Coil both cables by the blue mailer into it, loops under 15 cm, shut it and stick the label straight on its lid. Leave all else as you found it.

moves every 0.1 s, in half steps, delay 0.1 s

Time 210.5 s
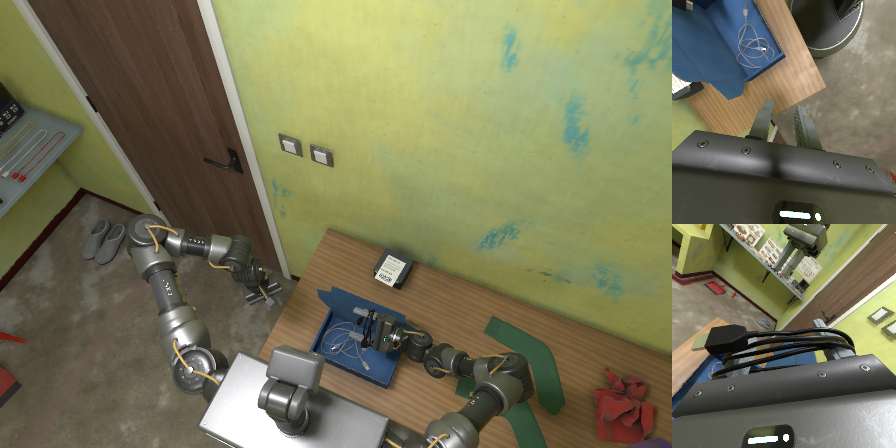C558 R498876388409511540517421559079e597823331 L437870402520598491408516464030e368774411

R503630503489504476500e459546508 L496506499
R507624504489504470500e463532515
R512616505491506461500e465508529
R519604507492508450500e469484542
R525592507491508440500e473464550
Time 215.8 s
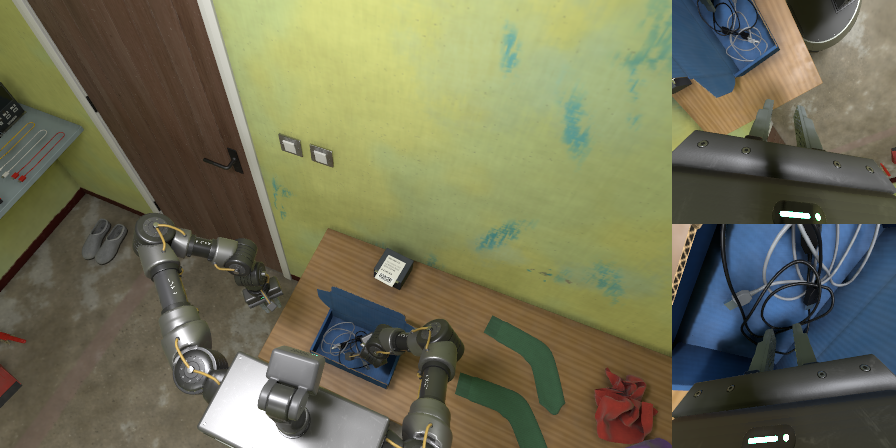C558 R516938388502593536457468584025e558826356 L435873401516598492408512464030e371775412

R498444478e526470505
R499438475e534480496
R500432471e536478496
R500426471
R500422471
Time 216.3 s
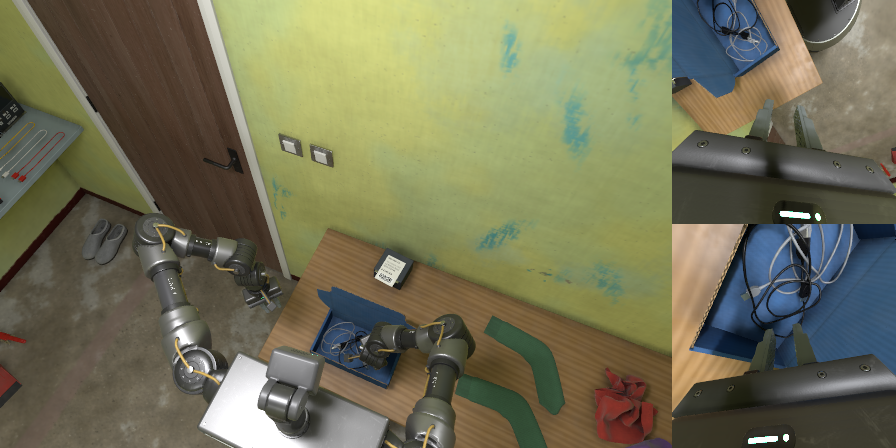C558 R516924382502593536457468584025e565820356 L435873401516598492408512464030e371775412

R499432475
R501450481
R499470490
R500486494
hold
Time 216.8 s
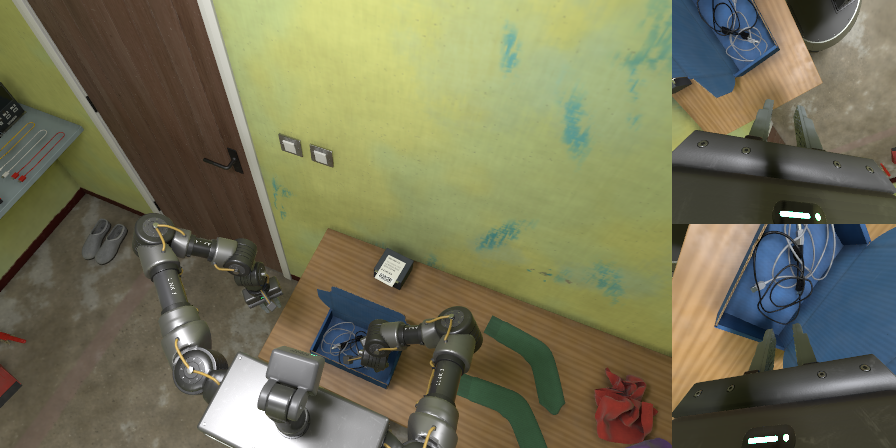C558 R516910377502593537457468584025e568811358 L435873401516598492408512464030e371775412

hold
hold
hold
R485510506493494498500
R468522513486488494495
R443540525476480488500
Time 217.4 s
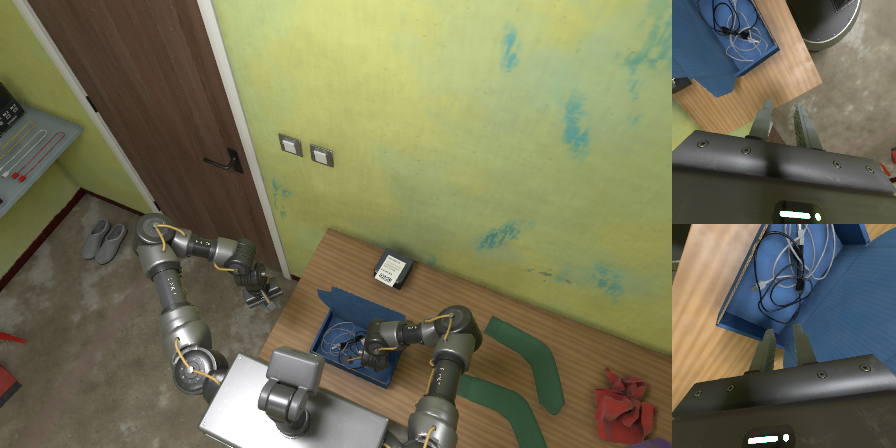C558 R515910377502594535456469584025e567811359 L435873401516598492408512464030e371775412

R426552534469472486500
R417562538466466489500
R424568539467464495500
R437568535471464500500
R453564530476468505500
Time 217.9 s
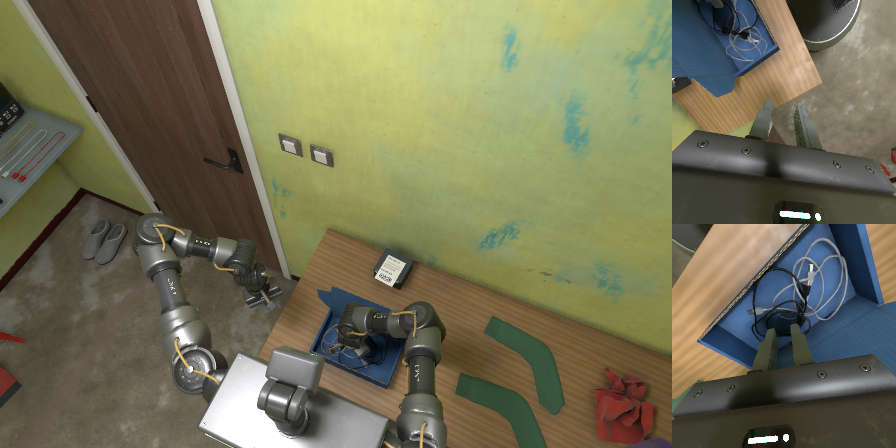C558 R499923385505599512436493576020e543816363 L435873402516598492408512464030e371775412

R465548523483476507500
R478532517491484505500
R488516510
R495506504498496501500
hold
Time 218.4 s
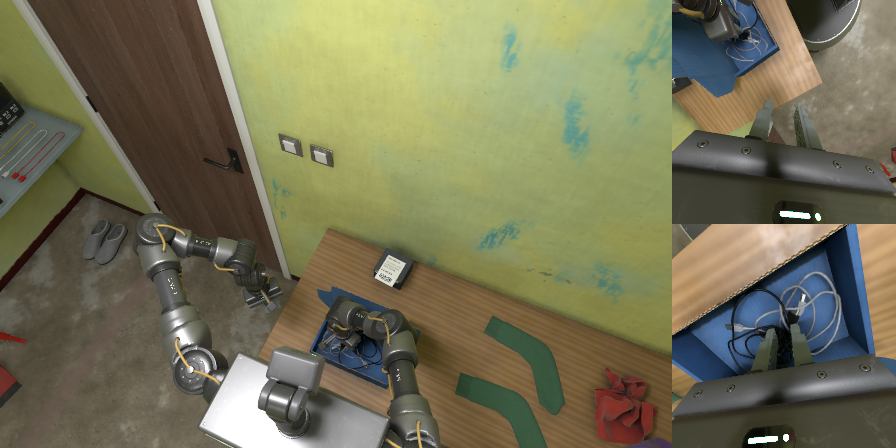C558 R491933390501600500423501563020e527823361 L435873401516598492408512464030e371775412

R502500499500500500500
hold
hold
hold
R502500501
hold
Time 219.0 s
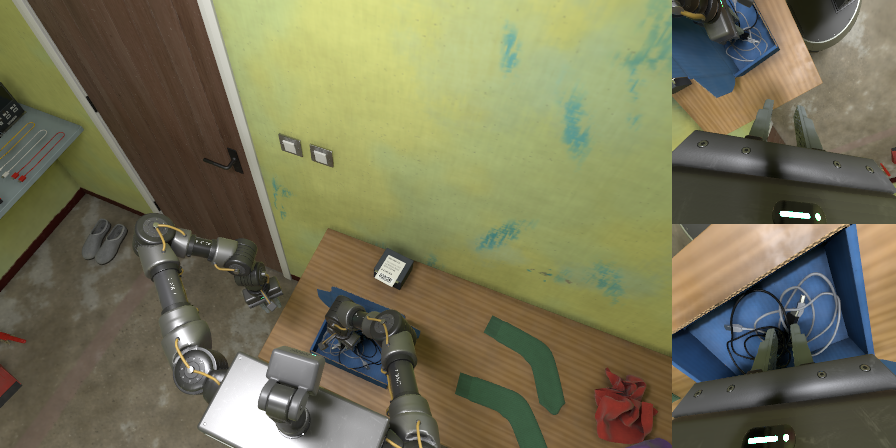C558 R490934390500600499422501563020e526824361 L435873401516598492408512464030e371775412

hold
hold
R500504500501500502500
R500512500
R499522498504498505500
R498528499505498509497
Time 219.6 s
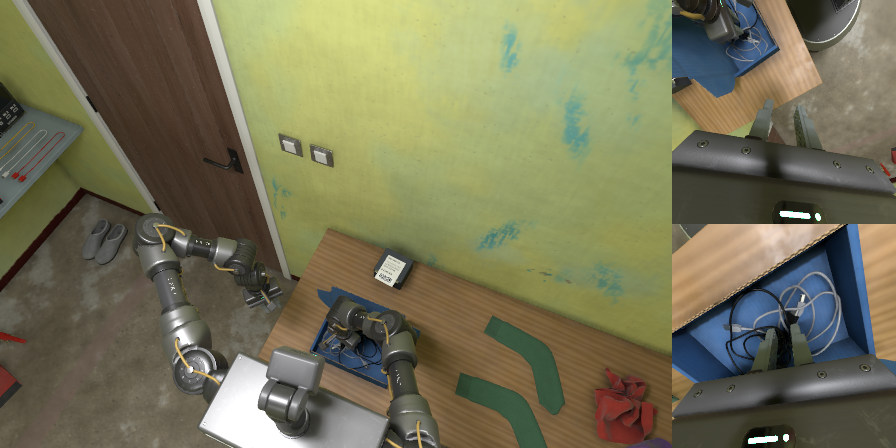C558 R491934390500600500423500563020e527824361 L435873401516598492408512464030e371775412

R500532500505498509500
R498530501505498509500
R498522501
R500514500501500504500
R500506500501500502500
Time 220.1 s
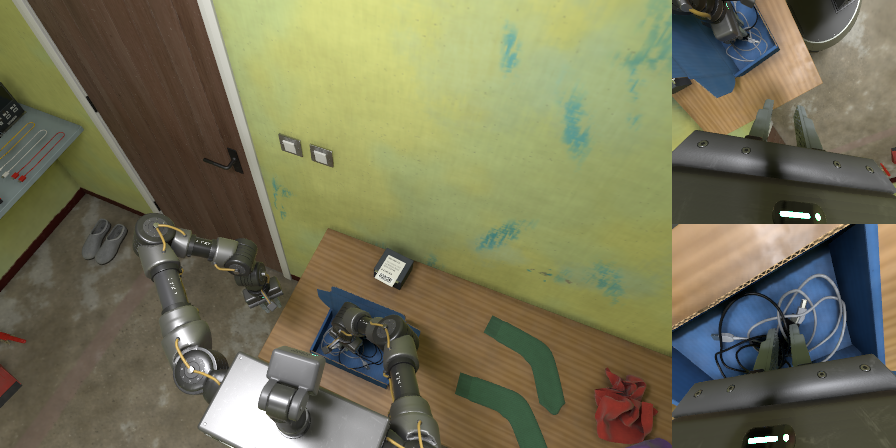C558 R491941390494600503422493562017e528828359 L436873401516598492408512464030e371775412

hold
hold
hold
R500500500500500500483
hold
hold
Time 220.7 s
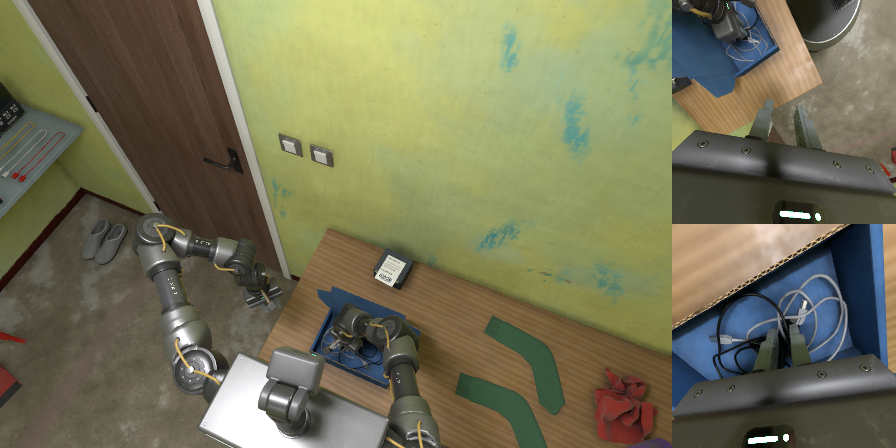C558 R491942390493600503422492562017e528829359 L435873401516598492408512464030e371775412

hold
hold
hold
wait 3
R500498500
R498496499
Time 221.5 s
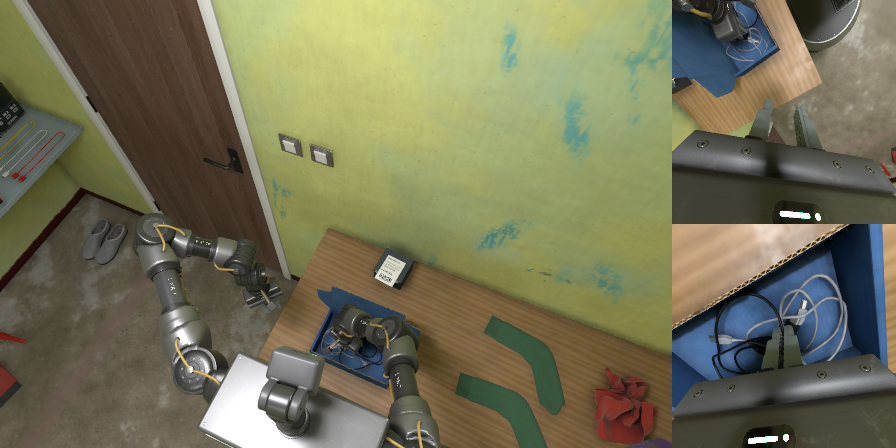C558 R490942390493600503422492562003e528829359 L435873401516598492408512464030e371775412

R494492495
R492486494
R490480493
R486474489500502500500
R488472487500504500500
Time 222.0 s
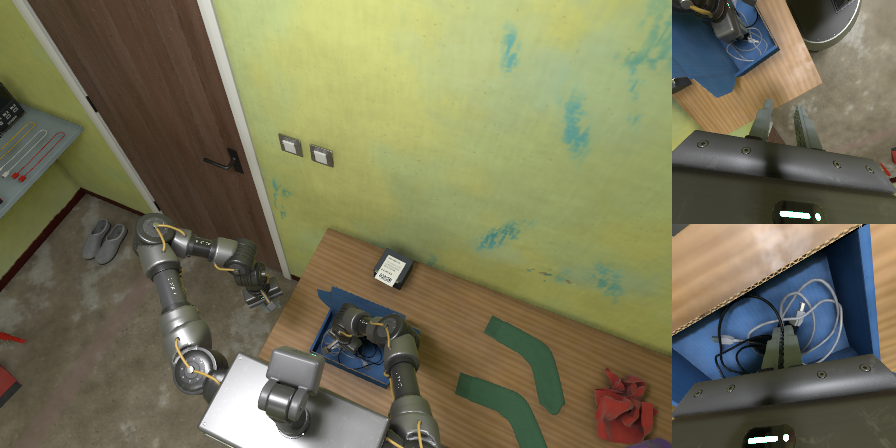C558 R489940389493600503422492562003e529827360 L435873401516598492408512464030e371775412

R490470488500504500500
R494470493498506501500e518488505
R496466495498508501500
R504466499498512501500
R506468500498512501500
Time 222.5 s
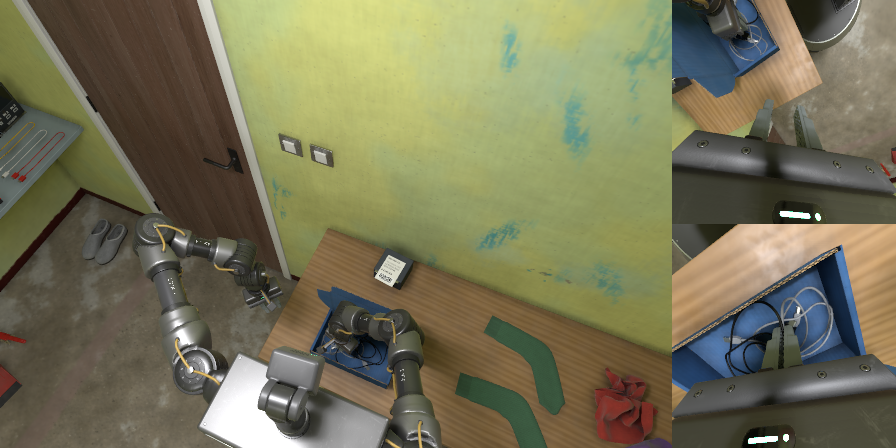C558 R487933387493600503425493565003e532823362 L435873401516598492408512464030e371776412

R509476502498512501500
R505482503500508500500
R502490501
hold
hold
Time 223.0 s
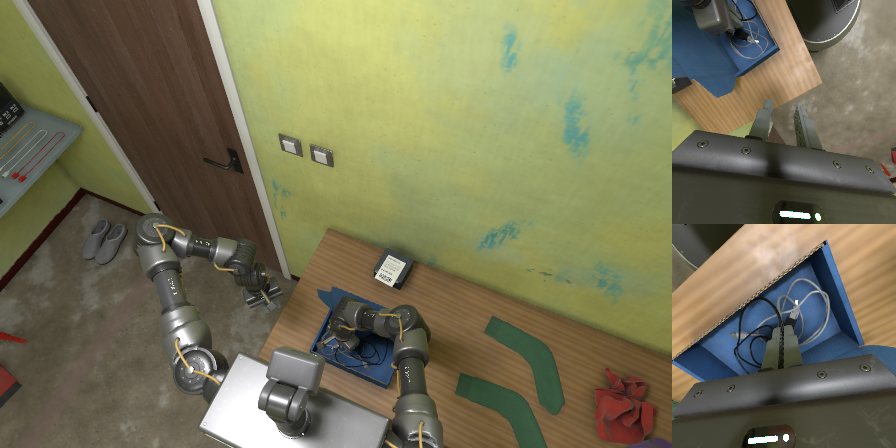C558 R488927388493600503430493571003e536819363 L435873401516598492408512464030e371776412

hold
hold
R502504499
R502510499500498500500
R500520500500494500500
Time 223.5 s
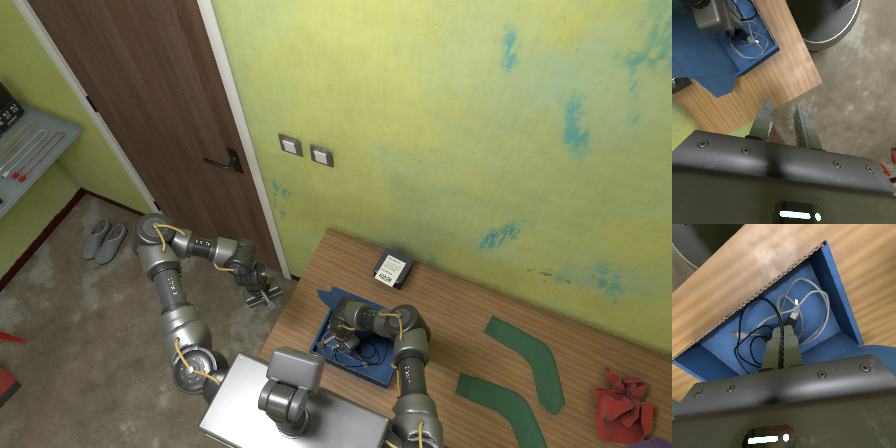C558 R488927388493600503430493571003e536820363 L435873401516598492408512464030e371776412

R501528502500492500500
R503534503502490499500
R506532505502492499500
R506530507502492499500
R509526510
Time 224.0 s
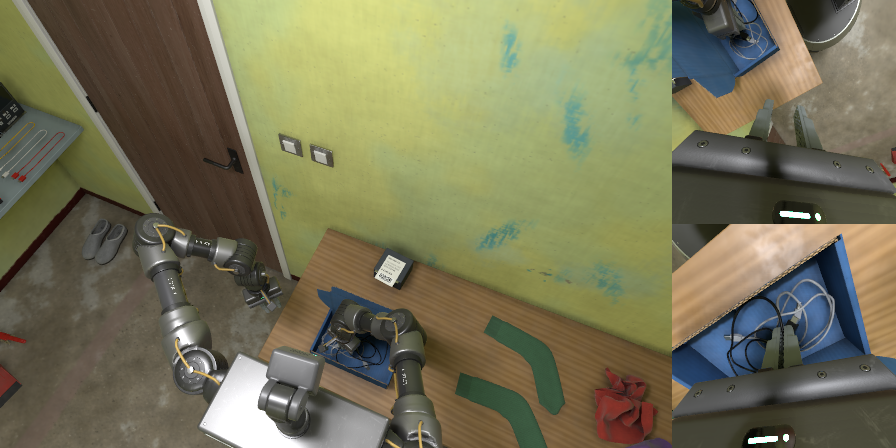C558 R489934388493600503425493566003e533824362 L435873401516598492408512464030e371776412

R509526510500496500500
R509524508500496500500
R507518508
R506510505500498500515
hold
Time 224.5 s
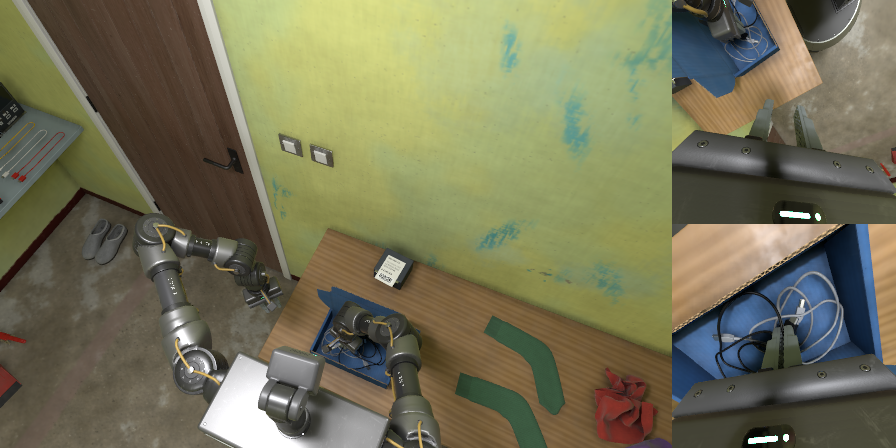C558 R491940390493600503423493563003e530827360 L435873401516598492408512464030e371776412

R500502500
hold
R500500500
hold
hold
hold
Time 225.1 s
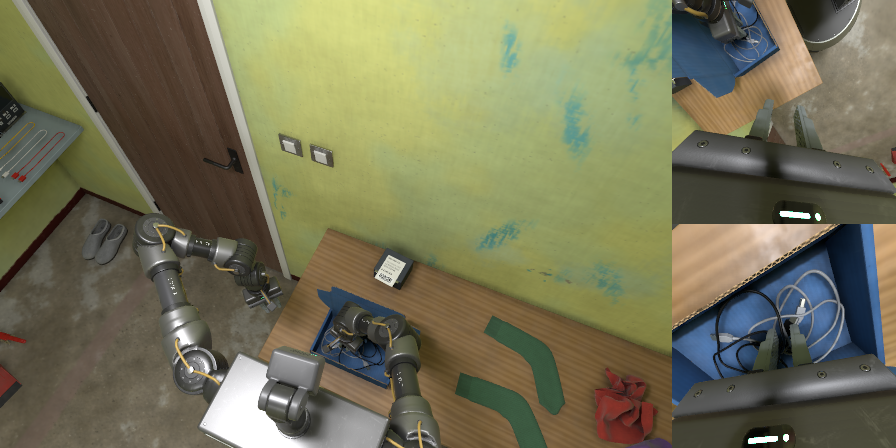C558 R491940391493600503423493563018e530828359 L435873401516598492408512464030e371776412

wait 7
R501498498500500500482
hold
R501498498
hold
hold
hold
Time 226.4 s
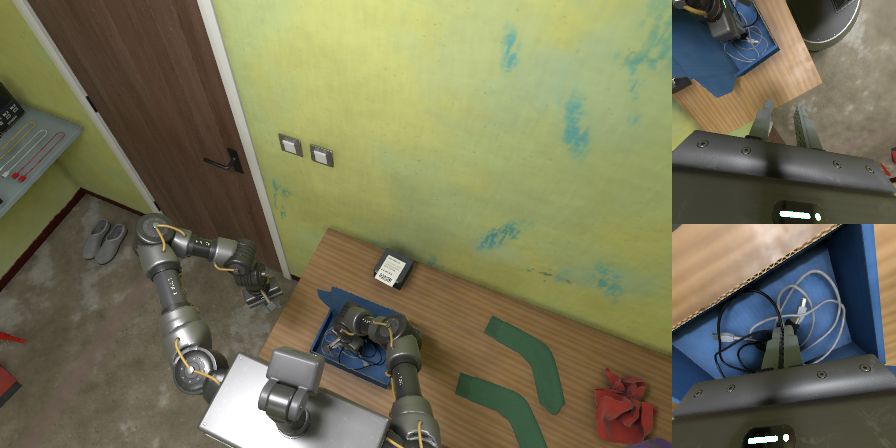C558 R491940390493600503423493563003e530828360 L435873401516598492408512464030e371776412

hold
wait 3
R500500500502502501500
R503498503504506501500
R506498507507514502500
R507498510509524504500
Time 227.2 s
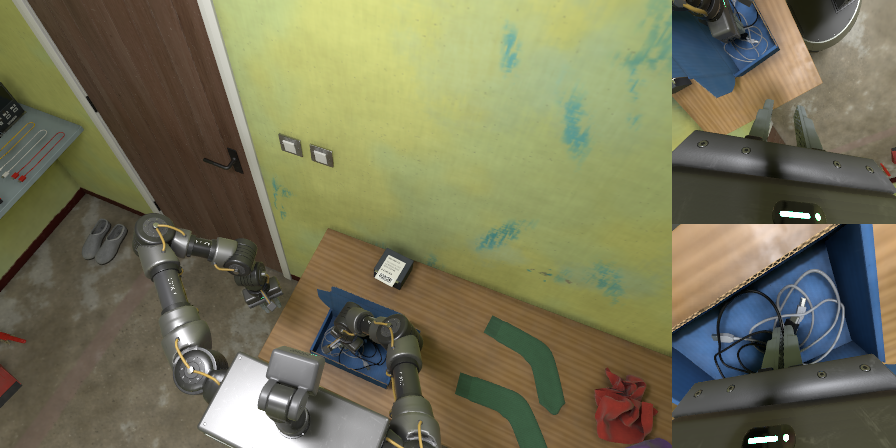C558 R491940391493600504424492564003e531828360 L435873401516598492408512464030e371776412

R510498514514532504500
R511498516516538506500
R513498517517540508500
R513500515515540510500
R515500515516538512500
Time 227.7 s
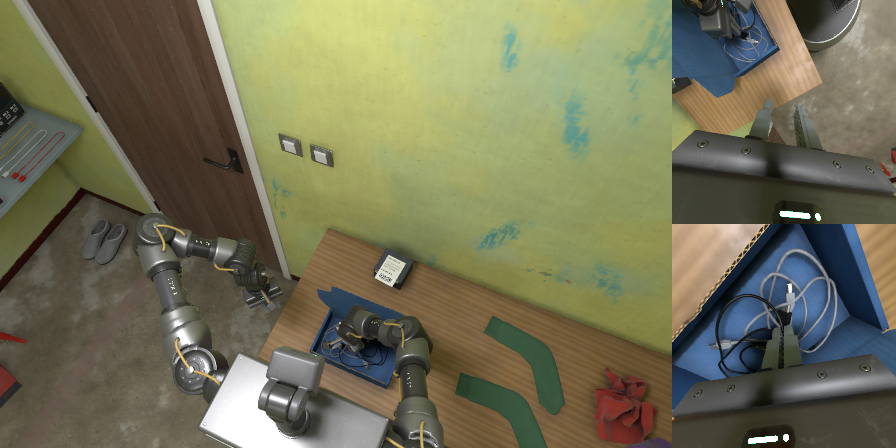C558 R493939394491598517443481580003e539829358 L435873401516598492408512464030e371776412

R515500515514536513500
R514500513514534513500
R509500510509526510500
R508500506506518507500
R503500503503510503500
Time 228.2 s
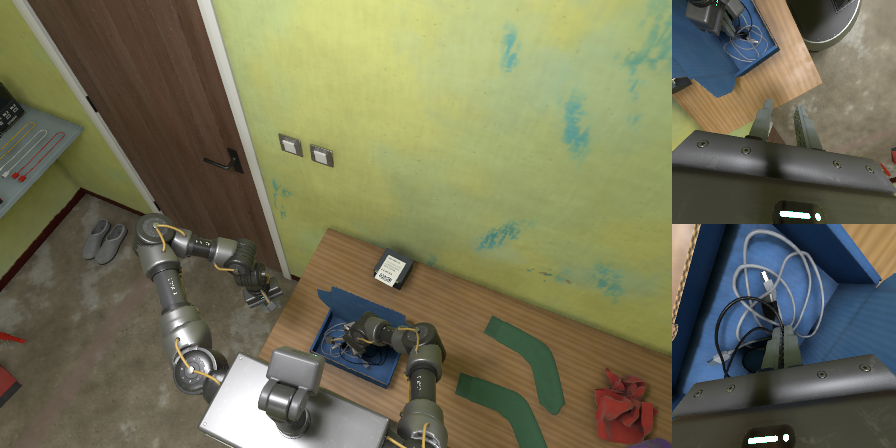C558 R497940397489595530471468590003e548833355 L435873401516598492408512464030e371776412

R501500502502504501500
hold
hold
hold
R502500499500502500500
R504500499501504502500
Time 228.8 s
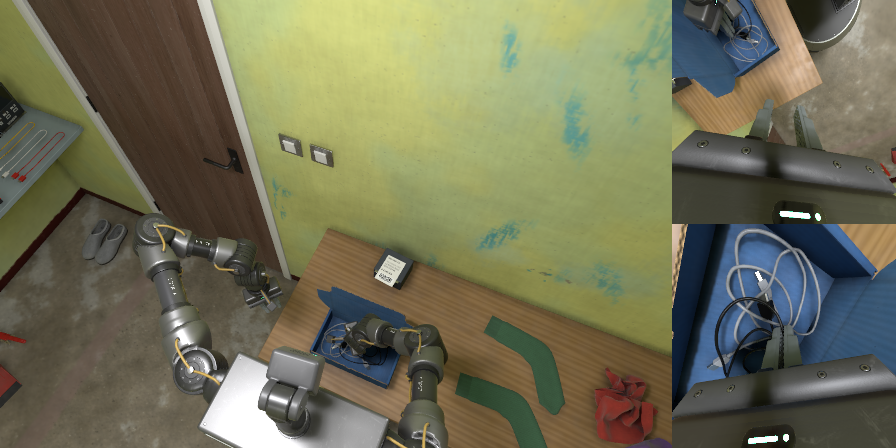C558 R497939398489594532475466591003e549834354 L435873401516598492408512464030e371776412

R508502498501508502500
R512504497501512504500
R512504497501512504500
R510502499501510502519
R506500500
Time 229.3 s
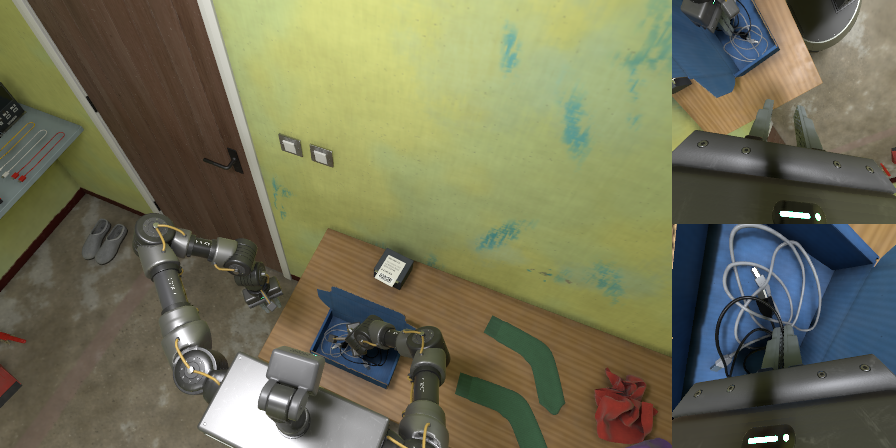C558 R499940397489594534482465592003e551835353 L435873401516598492408512464030e371776412

R502500499500504500500
hold
R500500500
hold
hold
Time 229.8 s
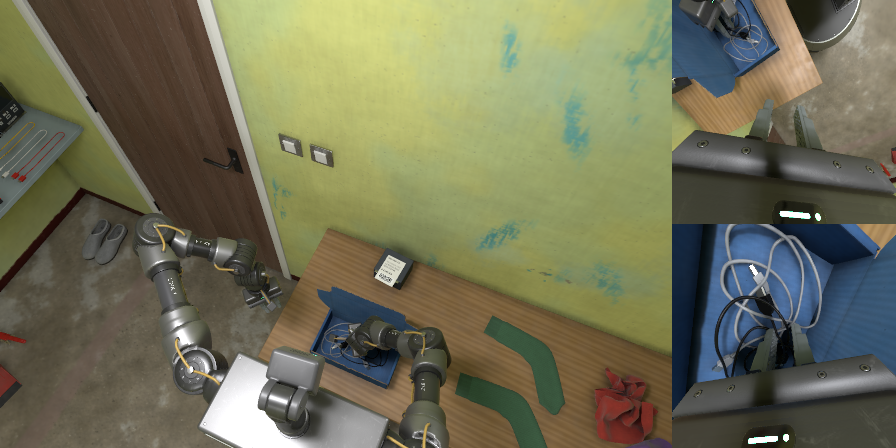C558 R499940397490594534485465592022e551835353 L435873401516598492408512464030e371776412

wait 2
R501496498
R501492496
R503486495
R502480493
R502478493
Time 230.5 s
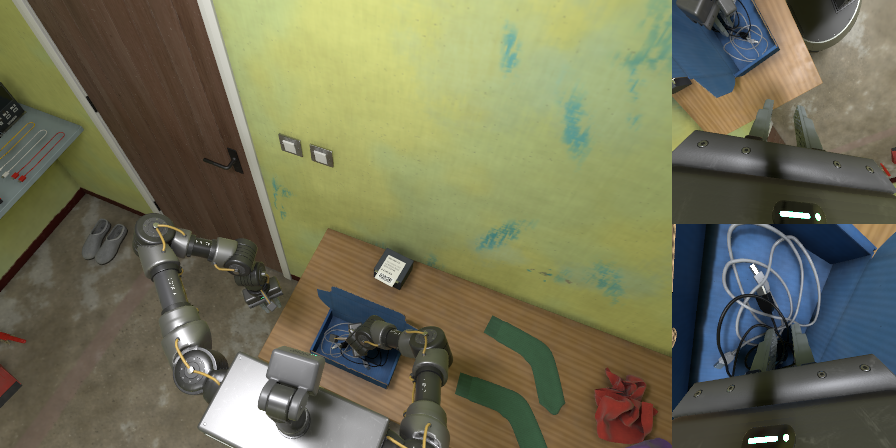C558 R500938397490594534485465592022e552834353 L435873401516598492408512464030e371776412

R504476491
R505472488
R504462486
R503452482
R507444479
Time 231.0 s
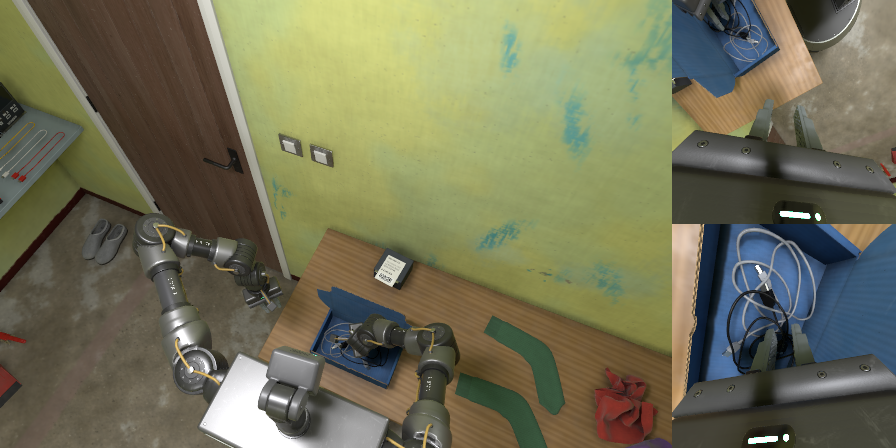C558 R500931394490593534485465592022e557830354 L435873401516598492408512464030e371776412

R508438477
R508440477
R506452484
R503468489
R502486493
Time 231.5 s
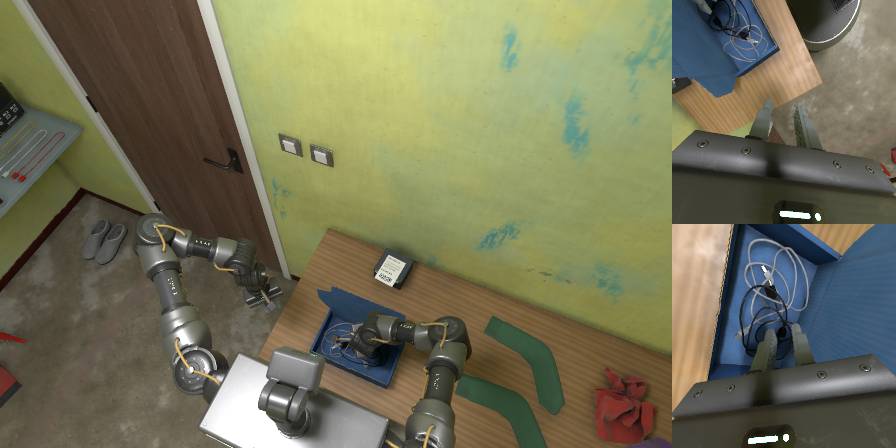C558 R502918389490593534485465592022e563823356 L435873401516598492408512464030e371776412

hold
hold
hold
R514490490492502502497
R530478475485506504486
R559460454473512508500e559456489
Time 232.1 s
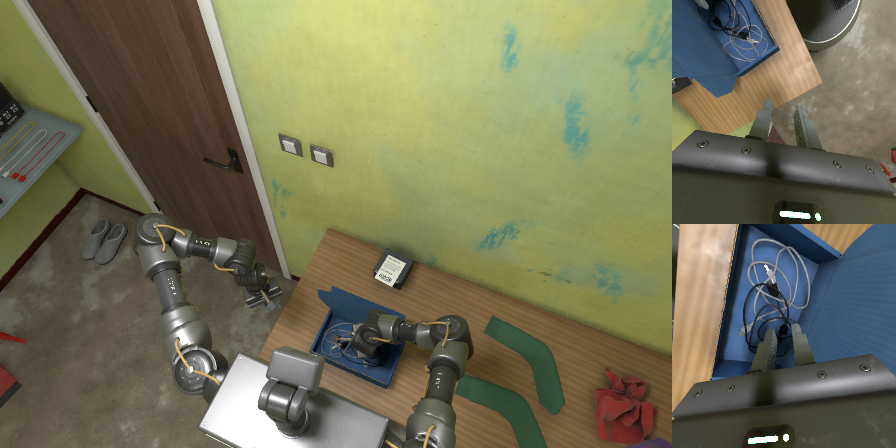C558 R504916388490594531486467593022e565821356 L435873401516598492408512464030e371776412

R578450438465518510485 L504498501500496500500
R585436434465524514500 L513496501496486499500
R577432436468528518506 L524494503491472498500
R560428447478532519500 L535488506486456496500
R546428458487536518512 L545486510482444495500
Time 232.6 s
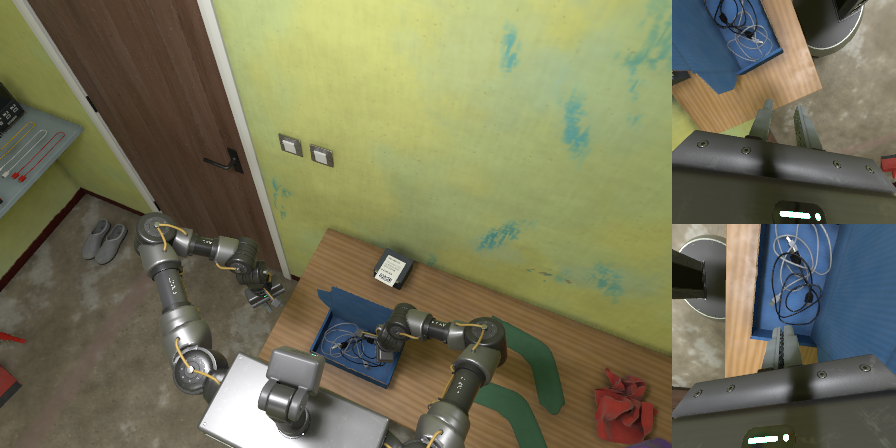C558 R521902374483598510505491599008e583810350 L438872402518598491413512452030e371775413

R534428465493538519500 L551484512477436494500
R532428468495538518506 L554484515477434494500
R541430482496536516500 L559486523479440493500e521500508
R551434502498530513504 L559492533482450495500
R567442539499520511500 L566500554489466497500
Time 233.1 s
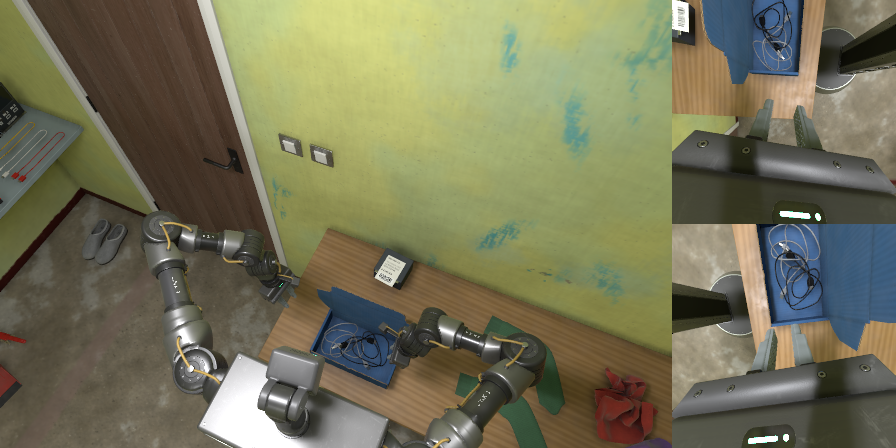C558 R530885367472595512536498593025e601801336 L451869406528595486448503415030e375776414

R580450568500510506504e529450471 L570508569493482498500
R589454591 L572514583498492499500
R585460592 L566516583
R569468574 L550512565
R547478549 L535506542
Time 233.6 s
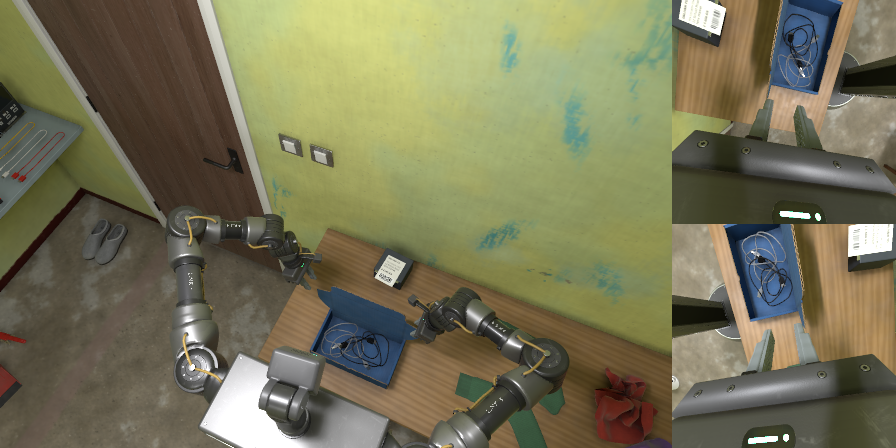C558 R549874384469594514542500591029e608790329 L467871423531594485458499409030e389778419

R523488521 L516502520
L506500507
hold
R498500501
hold
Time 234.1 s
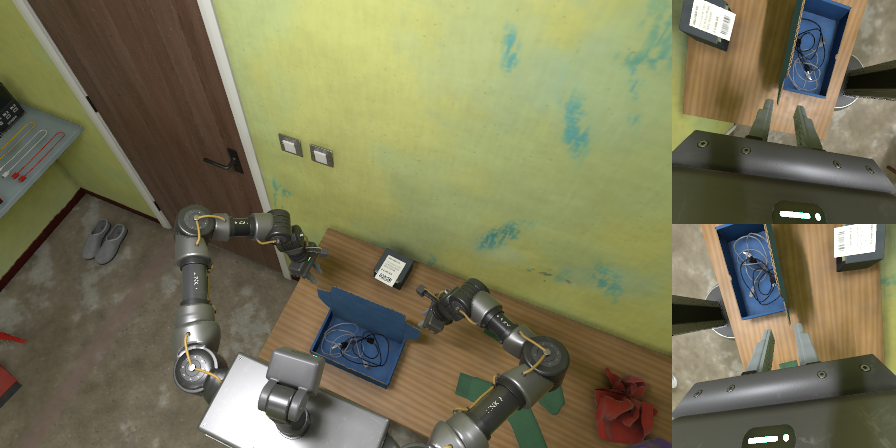C558 R553871388469594514542500591029e608788330 L470872427531594485458500409030e395779421

hold
hold
hold
L500500500
hold
hold
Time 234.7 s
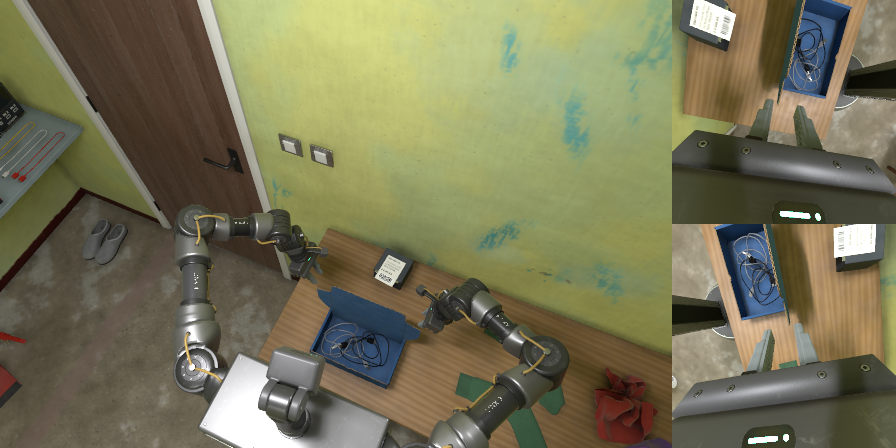C558 R553872389469594514542500591029e608788330 L470872427531594485458500409030e395779421

hold
hold
R500510500e499510502 L499510498e502506499
R500526500e500526500 L499526498e502520499
R499544498e500544500 L500544500e502540499
R500552500e500550500 L501552502e500552500
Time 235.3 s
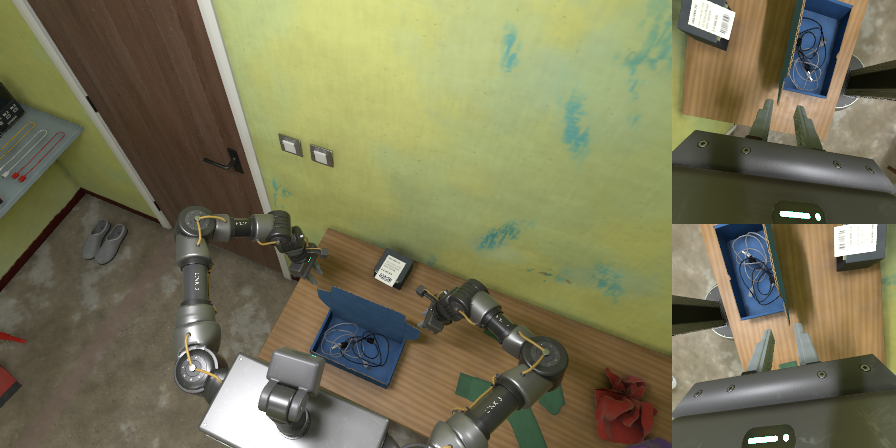C558 R553874389470594514542500591029e608790330 L470874427531594485458500409030e395780421

R500550500e500548500 L501550502e500550500
R500538500e500538500 L500538500e500538500
R500518500
hold
hold
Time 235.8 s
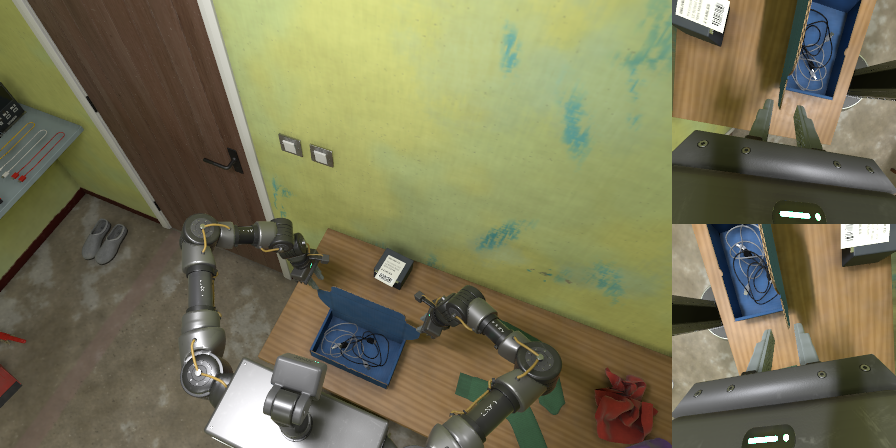C558 R553884389469594514542500591029e608800330 L471884427531594485458500409030e396790421

L499502498
hold
hold
R498508501 L502508499
R496518501 L503516497
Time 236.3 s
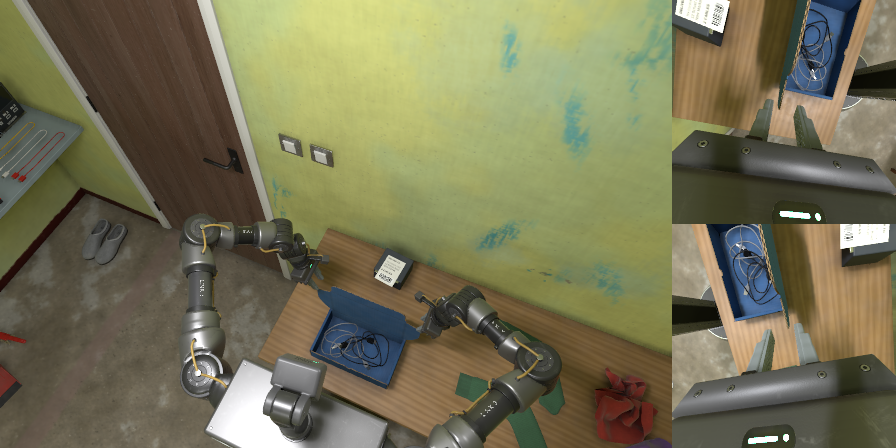C558 R553884389469594514542500591029e608800330 L471884427531594485458500409030e396790421

R492534502 L505532496
R489546505 L508544498
R485556506 L510554497
R486556508 L512556497
R489548505 L509548495
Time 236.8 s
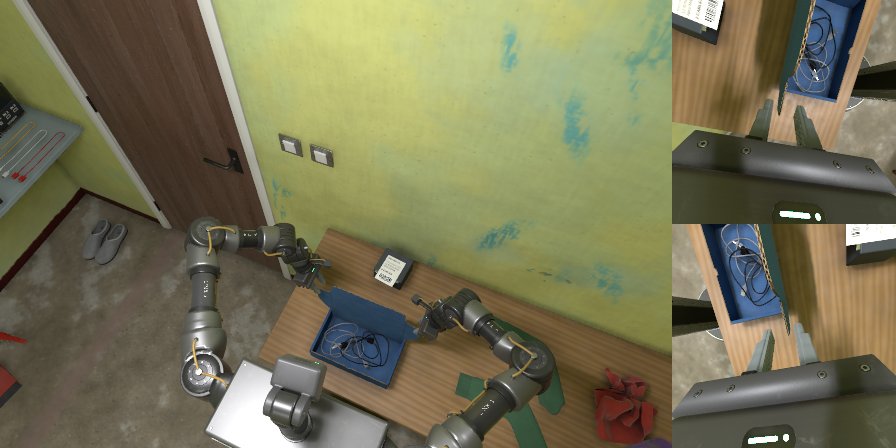C558 R551892390469594514542500591029e606805332 L472892426531594485458500409030e398795421

R490538503501500502496 L509538495502500499496
R496522501 L503522497
R498512501 L501510498
R499502502500500500496 L500502500500500500496
hold
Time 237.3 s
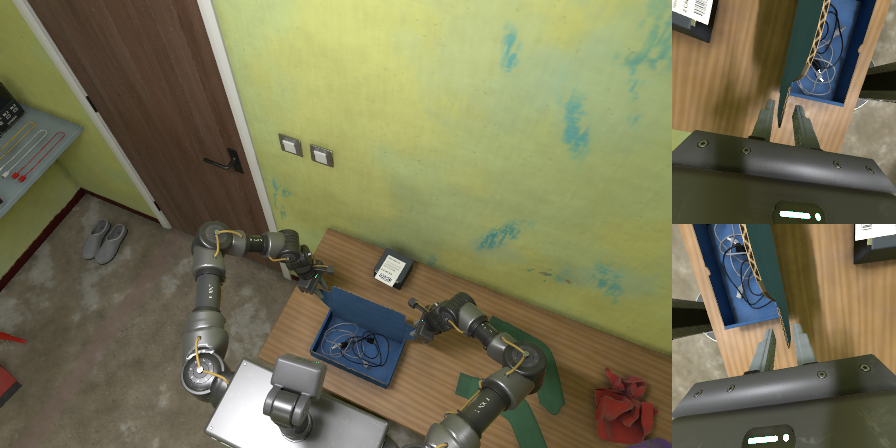C558 R550900391469594514542500591025e604811334 L474900426531594486458500409026e401801422

R500498500500500500496 L500500500500500500496
R499498498500502500500
R499498498500508500496 L501498498500494500496
R497500497500518500500 L501498496500484500500
R496500493500534500497 L497500490500464500496
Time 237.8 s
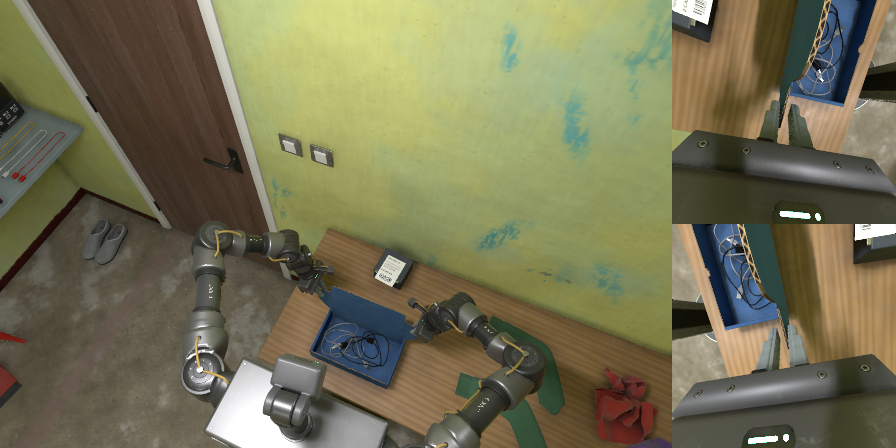C558 R549900391469594514543501590013e604811334 L474900426531594486459500409014e401801422

R490500488500550500500 L496500487500448500500
R487500485500564500497 L495500483500436500497
R485500485500570500500 L498500480500432500500
R484500488500572500497 L501500481500428500497e498510499
R483500492500574500500 L505500480500426500500
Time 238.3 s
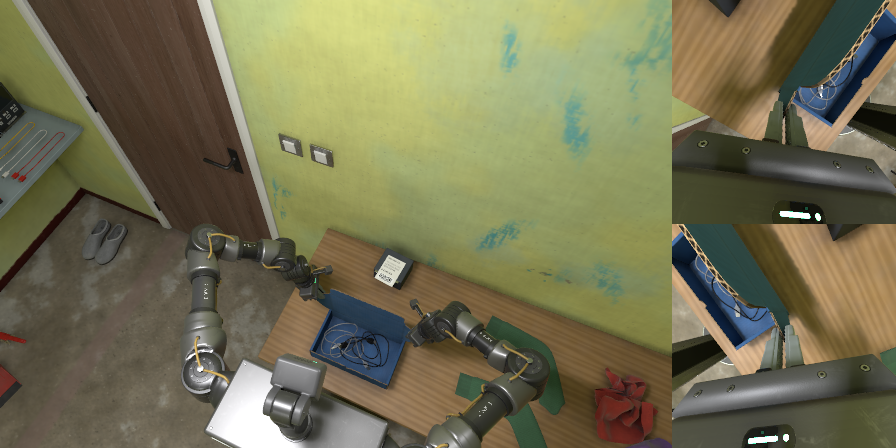C558 R548900388478594526576500565006e605814331 L473900423534594500500500400006e395804421

R483500492500574500500e473506531 L505500482500426500500
R484500494500574500500 L508500483500426500500
R482500497500574500500 L510500485500426500500
R481502499500574500506 L513500486500426500506
R480500502500574500500e429474573 L513500486500426500500
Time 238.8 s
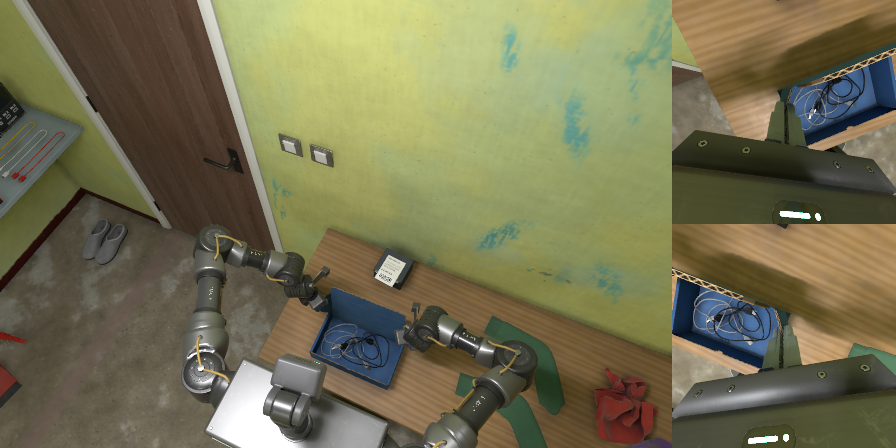C558 R543900387497594534600500510002e599816338 L474900418528594520557500418002e402806421

R480500504498572501500e417448580 L515502487500428500500
R481502506498572501500e411430582 L516502489500428500500
R483502507500568500500e413446567 L517500493500432500500e596494493
R489500505500550500500e438468543 L513500494499450498500e572490490
Le536484496
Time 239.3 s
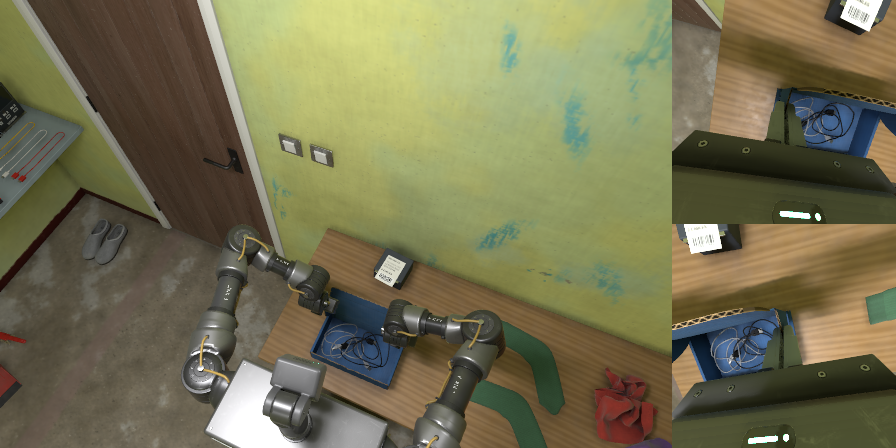C558 R539900387517594530588500452002e580806355 L478900416512594533593500464002e423807421

R503500497499488502500 L498500501498512501500
R508500493500458500500 L490500503498542501500
R514500492500438500500 L485502506500562500500
R517502493500432500500 L484500509500570500500
R518500497498432501500 L484500511500570500500
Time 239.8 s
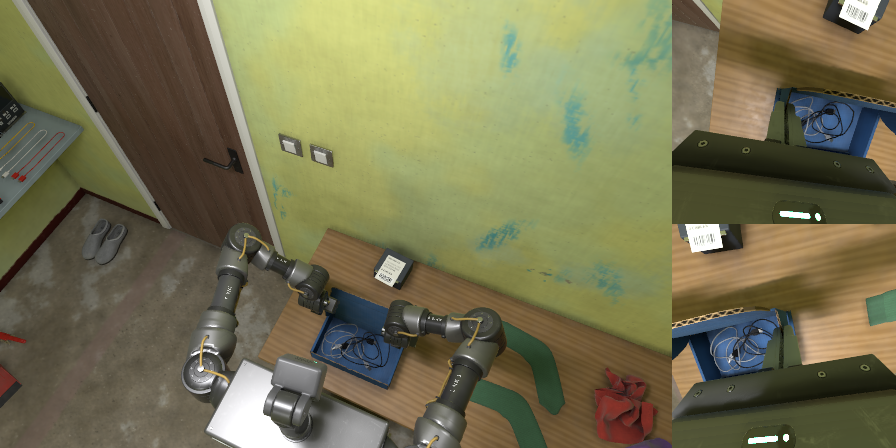C558 R540900387513594532593500464002e583805353 L477900416517594530588500452002e419805422

R518500497498436501528 L487500512500566500528
R514500498500446500500 L491500511500552500500
R510500499500462500500e530494473 L492500509500538500500e466492497
R506500498500478500500 L495500504501522502500
hold
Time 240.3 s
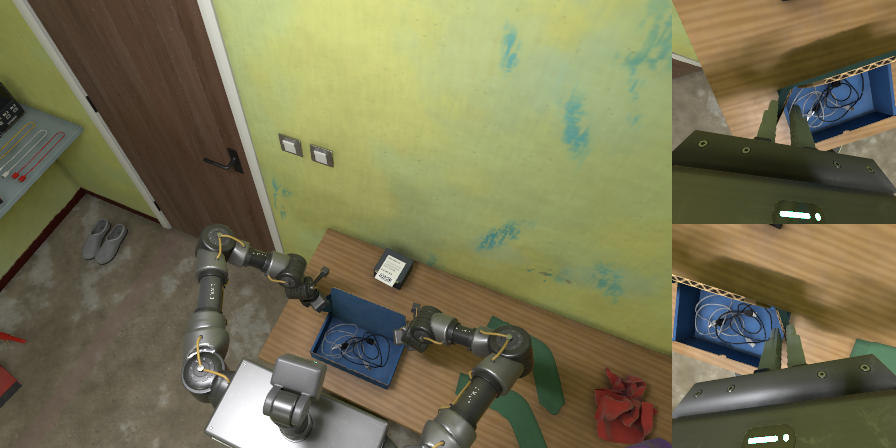C558 R543900386496594534599500512016e597805342 L474900418529594519555500417025e402805422

R500490500500496500500 L500490500500502500500
R501478502 L500478500500502500500
R502460501500498500500 L500460500500504500500
R502450499500496500500 L498450501500504500500
R501452498 L499452502500504500500
